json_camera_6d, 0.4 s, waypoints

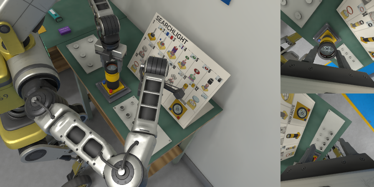R 32 47 790, -6 56 83, -15 81 -56, 80. L -117 -112 920, -6 56 83, 93 33 -15, 59. Base. Camera 860, 6 -56 -83
{"right": {"position": [0.032, 0.047, 0.790], "rotation": [0.986, 0.161, -0.039, -0.155, 0.814, -0.560], "gripper": 0.080}, "left": {"position": [-0.117, -0.112, 0.920], "rotation": [0.355, -0.761, 0.543, 0.933, 0.327, -0.151], "gripper": 0.059}, "base": [0.000, 0.000, 0.000]}

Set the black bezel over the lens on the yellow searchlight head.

{"right": {"position": [0.032, 0.047, 0.790], "rotation": [0.988, 0.149, -0.028, -0.139, 0.816, -0.561], "gripper": 0.080}, "left": {"position": [-0.117, -0.108, 0.926], "rotation": [0.355, -0.762, 0.542, 0.933, 0.327, -0.151], "gripper": 0.053}, "base": [0.000, 0.000, 0.000]}
